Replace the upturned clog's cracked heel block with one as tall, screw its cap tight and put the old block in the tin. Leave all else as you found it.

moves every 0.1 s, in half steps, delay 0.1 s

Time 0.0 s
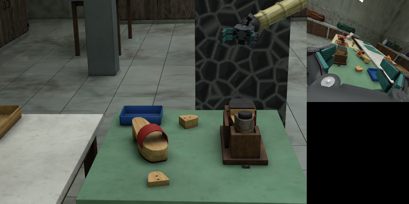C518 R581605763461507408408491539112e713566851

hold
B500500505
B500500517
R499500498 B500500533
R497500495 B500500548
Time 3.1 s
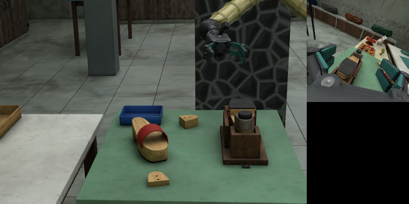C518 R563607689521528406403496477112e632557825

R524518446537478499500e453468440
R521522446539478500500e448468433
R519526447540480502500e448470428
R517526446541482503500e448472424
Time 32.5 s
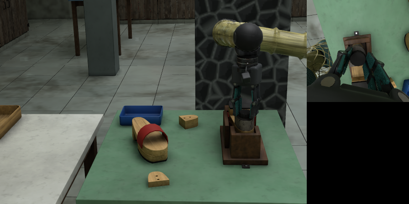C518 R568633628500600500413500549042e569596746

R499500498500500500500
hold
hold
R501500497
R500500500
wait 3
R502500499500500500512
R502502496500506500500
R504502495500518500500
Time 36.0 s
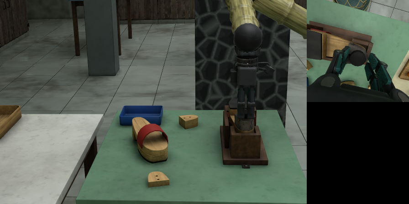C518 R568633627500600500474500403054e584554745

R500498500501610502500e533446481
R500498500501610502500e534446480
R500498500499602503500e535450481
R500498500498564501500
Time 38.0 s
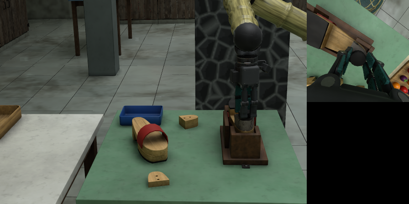C518 R568633628500600499525499403041e582558746

R502502496500396500500e479544503
R502502496501396497500e480542502
R501502497501394497500e482542501
R502502496499394498500e484542500
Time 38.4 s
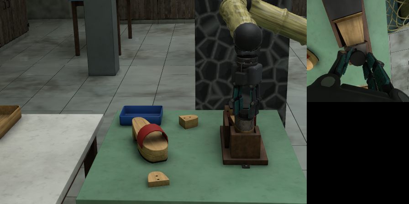C518 R568633628500600500586500449041e577567747

R502502496499394498500e484542500
R502502496499394498500e485542498
R502502496501394497500e486540499
R502502496501394497500e486540497
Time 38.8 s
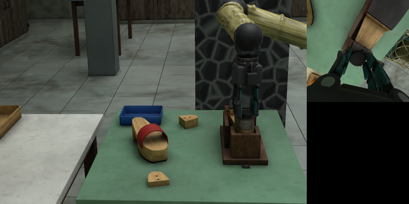C518 R568633628499600500596501526041e574576748

R501502495500394496500
R502502496500394496500e489536497
R502502496501396497500e488538495
R502502496499396498500e491534496
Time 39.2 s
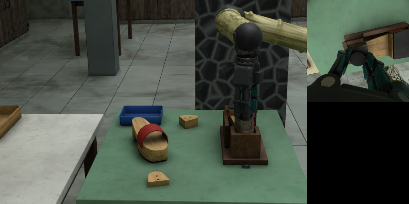C518 R568633628500600500549500587041e572583748

R502502496499394498500e492532498
R502502496499394498500e492530495
R502502496501394497500e491532493
R502502496501394497500
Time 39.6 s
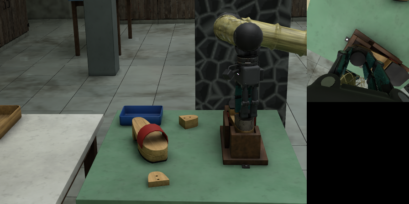C518 R568633628500600500472500596041e570590747

R502502496499394498500e494526494
R504502495499400498500e493532492
R502498496499426498500
R502494496499454498500
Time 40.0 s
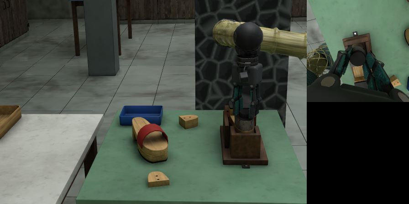C518 R568633628500600500414500551041e569596746

R502494496500478500500
R502498496
hold
hold
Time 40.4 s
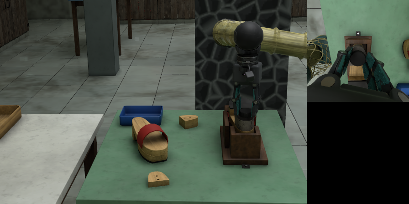C518 R568632628500600500408500538041e569596746

R497476502499504498500e509462507
R487454513499506498500e515440517
R460452542500514500500e517456544
R432468573500520500500e516486565
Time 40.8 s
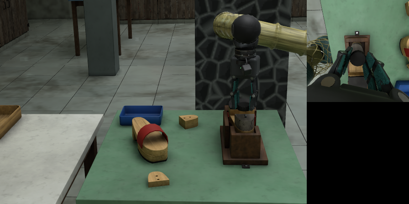C518 R566626630500600500409500541041e570589747

R411484593500526500500e517502579
R408492596500528500500e516506574
R411504593501530502500e517508567
R415520588501532502500e515516561
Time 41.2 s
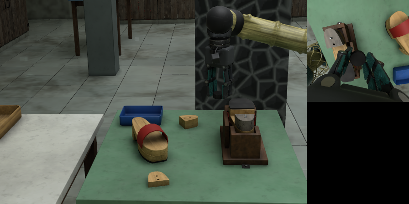C518 R547622649501600499419501558041e574588763

R436562568501532502500e509536550
R461602544501532502500e503548536
R478628522503530501500e498558524
R488628512500528500500e497560518
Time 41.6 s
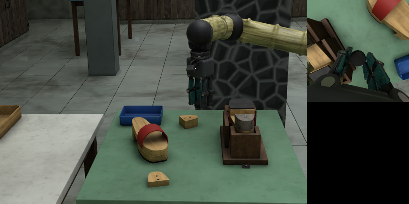C518 R534638662500600500435500576041e576595774

R496616505500522500500e496554509
R499598503501516502500e497548507
R503574501501512502500e498540504
R502552499
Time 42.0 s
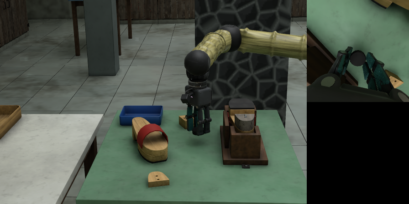C518 R533662664500600500447500585041e575607776

R500536500498502501500
R500526500
R502516499
hold
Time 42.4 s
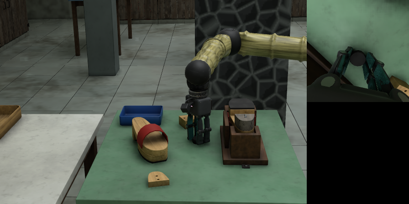C518 R533669664500600499449501586041e575611777

hold
R499500498500500500500
hold
hold
hold
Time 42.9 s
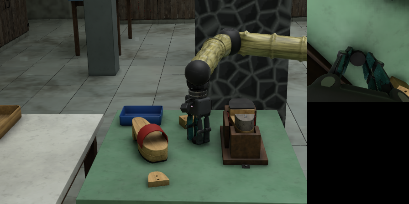C518 R533669664500600499449501586041e575611777

R500500500500500500540
R500500500500500500540
R500500500500500500540
R502500499500500500526
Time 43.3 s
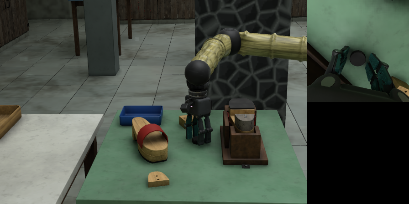C518 R533669663500600499449501586070e575611777

hold
R500500500
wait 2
R502480499502500499500
R502456499503502501500e500478496
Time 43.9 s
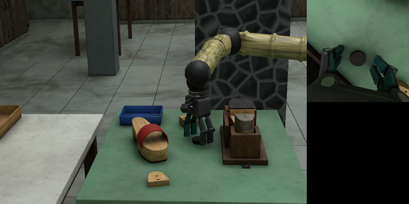C518 R533669664500600499449501586083e575611777

R502420496501510506500e502458496
R501394495500518512500e506440499
R503376493500522516500e509428495
R507372489501526518500e510422489
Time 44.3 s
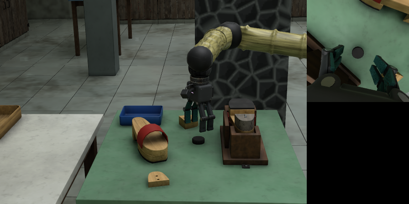C518 R533653663496600500455498589084e576602776

R516374476500530519500e509422480
R530384461499532522500e508424470
R554424438499532522500e500436453
R574466417496530521500e494450439
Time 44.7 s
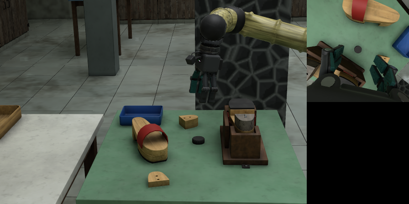C518 R537627658481598502477494597084e578586773

R583492404494528522500e490460425
R585500405493528520500e491462415
R578506416496522516500e492468416
R564514432495516512500e493480430
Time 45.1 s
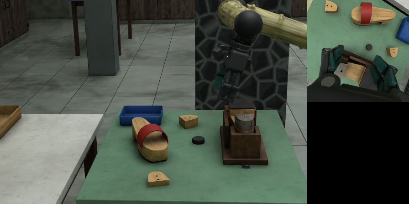C518 R554622639467594504500496600083e576576757

R542522454495510508500e494494450
R524524474498506504500e494504471
R510516489
R502510496498502501500
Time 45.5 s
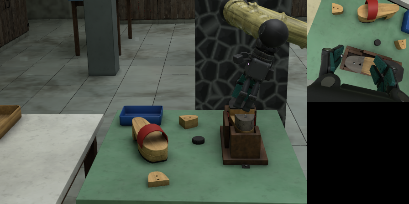C518 R565626628461592505509498600084e575573745

R500504500
hold
hold
R501516502500498500500
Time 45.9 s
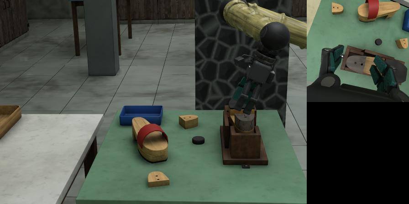C518 R565628628461592505510499599084e574574744

R501534502e492520507
R499546503498498501500e491526505
R498548501e491526505
R501540502e494520501
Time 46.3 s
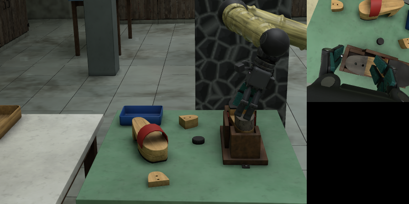C518 R565634628460592504509500600083e573577745

R503530501e494518501
R502516499e496512500
Re498504501
hold
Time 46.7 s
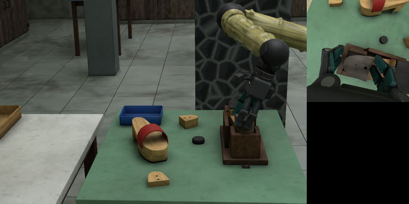C518 R565641628460592503509500600084e572581745

hold
R500500500500500500470
hold
hold
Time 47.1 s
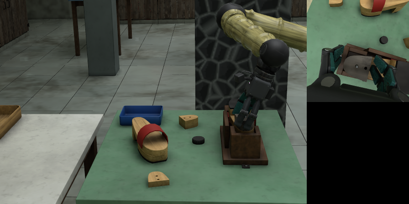C518 R565641628460592503509500600079e572581745

hold
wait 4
R500490500
R500480500
R500466500
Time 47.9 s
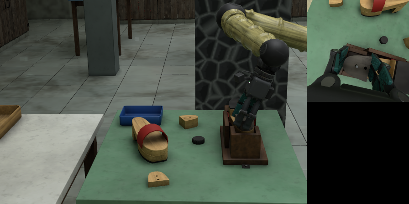C518 R565640628460592503509500600063e572580745

R500458500e507482503
R502454499e507480500
R499458498e506482499
R499474498e504488500
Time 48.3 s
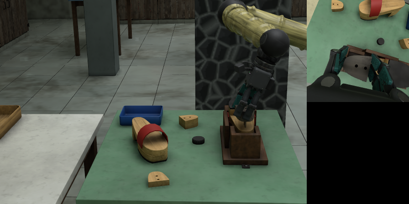C518 R565632628460592503509500600063e574576746

hold
R500500500
hold
R502496499
